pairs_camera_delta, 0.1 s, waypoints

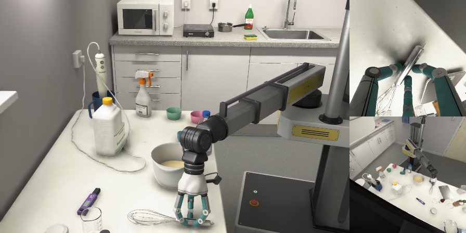R 47 310 1047, -6 99 13, 0 13 -99, 24, tips 0 -22 146, 15 10 144, -16 10 145. Camera 746, 1 -91 -42

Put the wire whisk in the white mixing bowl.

position x=+0 y=+0 z=+0 rotation rx=-0.8 ry=+0.0 rz=+0.0 grip=+1 thumb thumb_x=+0 thumb_y=-2 thumb_z=+1 index index_x=+1 index_y=-1 index_z=+2 middle middle_x=+0 middle_y=-1 middle_z=+2
